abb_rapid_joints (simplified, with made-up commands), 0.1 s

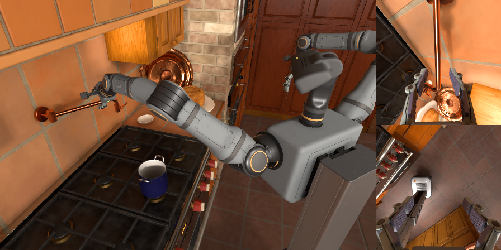R joints 5 146 109 146 -79 11, 402 -337 403, 0 0 -100, 0 -100 0, 106. L joints -25 137 73 129 -24 100, 677 557 424, 77 24 -59, 59 11 80, 52. Torso joints 815. Camera -344 629 900, 75 -38 -54, -45 -89 0
T_ROB_R: MoveAbsJ [4.7,146.4,109.2,145.8,-78.5,10.8], v10, fine, tool0;
T_ROB_R: g_MoveTo 106.0;
T_ROB_L: MoveAbsJ [-24.9,137.2,73.5,128.7,-24.5,100.5], v10, fine, tool0;
T_ROB_L: g_MoveTo 52.3;
Set_torso [814.6];

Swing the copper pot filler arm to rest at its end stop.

T_ROB_R: MoveAbsJ [4.7,146.4,109.2,145.8,-78.5,10.7], v10, fine, tool0;
T_ROB_L: MoveAbsJ [-26.2,137.6,72.4,130.7,-24.0,99.1], v80, fine, tool0;
